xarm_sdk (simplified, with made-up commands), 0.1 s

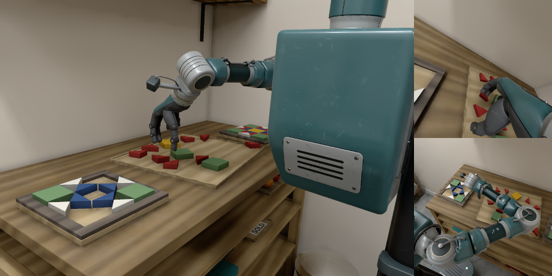R 509 -41 98, 1 -2 -100, 99 -15 2, 68, tips 15 5 124, 24 88 125, 7 88 126, -10 40 66, -21 39 59. Base. Camera -108 495 330, 64 -73 -26, -74 -67 5
arm.set_servo_cartesian([509.3, -41.0, 98.2, 179.1, 0.9, 81.2])
arm.set_gripper_position(606)
arm.move_thumb(14.8, 4.8, 124.2)
arm.move_index(23.6, 87.9, 125.2)
arm.move_middle(6.6, 88.5, 125.7)
arm.move_ring(-9.5, 40.1, 65.8)
arm.move_little(-21.0, 39.0, 59.4)
base.move(0.0, 0.0, 0.0)

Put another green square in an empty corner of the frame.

arm.set_servo_cartesian([540.9, -99.2, 91.7, 178.9, 0.4, 75.2])
arm.set_gripper_position(610)
arm.move_thumb(14.9, 4.9, 124.2)
arm.move_index(23.6, 88.1, 125.1)
arm.move_middle(6.6, 88.7, 125.7)
arm.move_ring(-9.6, 40.0, 65.4)
arm.move_little(-21.6, 38.9, 59.4)
base.move(-0.1, 0.1, 0.0)
